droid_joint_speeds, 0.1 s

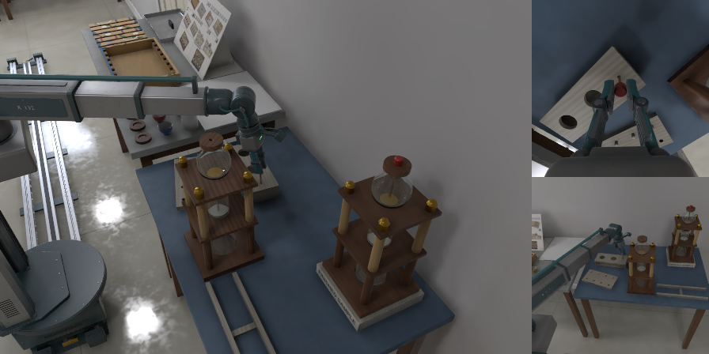R joints 28 89 155 155 -4 -78 19, 758 -402 122, 14 -15 -98, -73 -68 0, 17. Torso joints 587. Camera 297 -1339 1011, 34 66 -67, 89 -46 -1

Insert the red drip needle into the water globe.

[0.00, 0.17, -0.001, -0.001, 0.00, -0.17, -0.01, 0.87, 0.000]
